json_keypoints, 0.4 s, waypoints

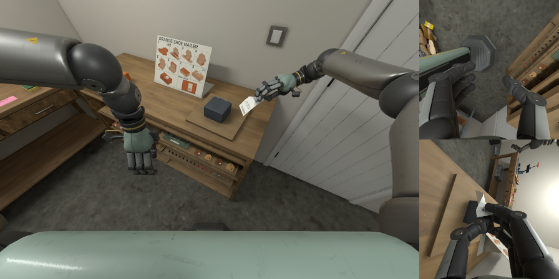R 667 -223 208, -13 89 -44, -6 44 90, 0, tips 0 -3 143, 23 2 146, 0 9 147, -23 -2 143. L 352 202 172, -21 0 -98, 98 0 -21, 50, tips 0 34 145, 23 -33 146, 0 -33 146, -23 -33 146. Base. Head 0 53. Camera 130 3 594, 60 0 -80, 0 -100 0
{"right": {"points": [682.6, -329.3, 261.8, 667.3, -227.4, 199.5, 666.1, -218.6, 217.4], "thumb": [0.0, -3.1, 143.3], "index": [23.0, 1.6, 145.7], "middle": [0.0, 9.3, 146.6], "ring": [-23.0, -1.5, 143.2]}, "left": {"points": [376.7, 201.8, 289.0, 386.2, 201.9, 164.3, 317.8, 202.0, 178.8], "thumb": [0.0, 34.4, 144.8], "index": [23.0, -33.0, 146.4], "middle": [0.0, -33.1, 146.1], "ring": [-23.0, -32.9, 146.3]}, "base": [0.0, 0.0, 0.000], "head": [0.001, 0.921]}

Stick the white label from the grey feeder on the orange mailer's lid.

{"right": {"points": [682.9, -332.9, 260.6, 667.4, -230.8, 198.5, 666.2, -222.1, 216.5], "thumb": [0.0, 6.0, 139.1], "index": [23.0, 1.4, 144.5], "middle": [0.0, -9.7, 136.6], "ring": [-23.0, -1.3, 143.2]}, "left": {"points": [376.9, 199.0, 289.5, 386.6, 198.4, 164.8, 317.6, 199.1, 179.4], "thumb": [0.0, 34.9, 144.8], "index": [23.0, -32.6, 146.4], "middle": [0.0, -32.7, 146.0], "ring": [-23.0, -32.6, 146.3]}}
